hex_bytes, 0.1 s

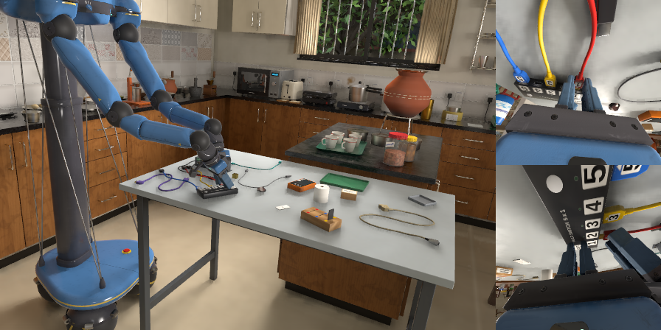R -43 516 1387, 49 82 31, -55 1 83, 12. L -74 530 1452, 22 91 -36, 85 0 53, 19. Base. Camera 556, 2 30 95, 100 -6 0

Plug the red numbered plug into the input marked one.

800800800800800800DE98057FF8047FA7F4802FFF800800800
